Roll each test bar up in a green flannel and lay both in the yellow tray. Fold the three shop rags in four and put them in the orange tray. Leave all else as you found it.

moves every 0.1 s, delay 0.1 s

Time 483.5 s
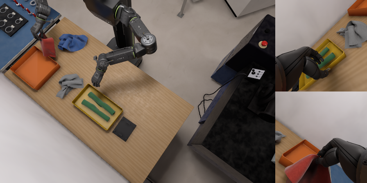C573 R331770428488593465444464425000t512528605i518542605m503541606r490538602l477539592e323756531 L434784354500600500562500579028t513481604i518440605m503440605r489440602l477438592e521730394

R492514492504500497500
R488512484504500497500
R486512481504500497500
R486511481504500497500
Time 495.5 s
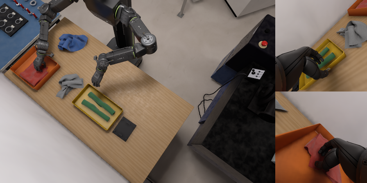C573 R316816391488598483446479418024t512522604i518558605m503559605r489559602l477561592e331776494 L434784354500600500562500579028t513481604i518440605m503440605r489440602l477438592e521730394

R507500497
R507500497
R507501496
R506501495t502497500
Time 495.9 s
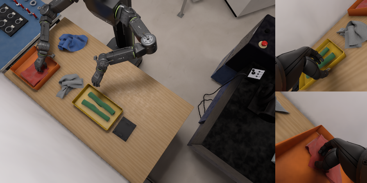C573 R318816390488598483446479418025t512521604i518558605m503559605r489559602l477561592e332777493 L434784354500600500562500579028t513481604i518440605m503440605r489440602l477438592e521730394

R506501495
R506501495t503497500
R506501495
R506501495
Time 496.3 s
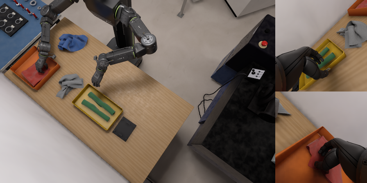C573 R320816387489598483446479418026t512520604i518558605m503559605r489559602l477561592e333777490 L434784354500600500562500579028t513481604i518440605m503440605r489440602l477438592e521730394

R506501495
R506501495t502498501
hold
hold
